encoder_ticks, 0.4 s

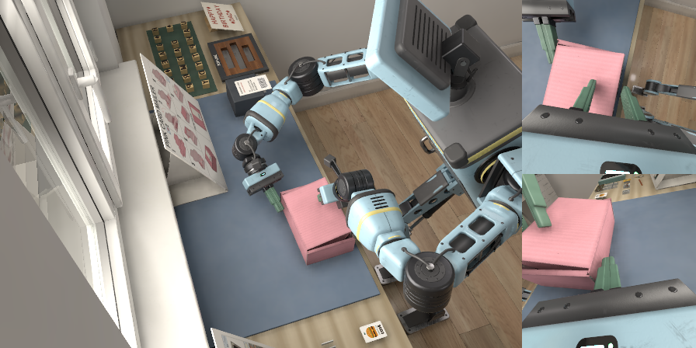R joints 94 34 -80 71 -43 65 -90, 547 -72 46, -23 87 -44, 97 25 -1, 0. L joints 121 29 -99 121 -99 51 4, 411 -24 108, 6 -51 -86, -100 -2 -6, 46. Torso joints 359. Base. Camera 812 767 1326, -15 -60 -79, -95 30 -4
3122,2430,1142,2855,1563,2787,1024,0,3427,2379,922,3420,918,2634,2095,46,359,0,0,2048

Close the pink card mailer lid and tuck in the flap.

3122,2430,1142,2853,1563,2787,1023,1,3397,2333,937,3299,1126,2708,1981,46,360,0,0,2048
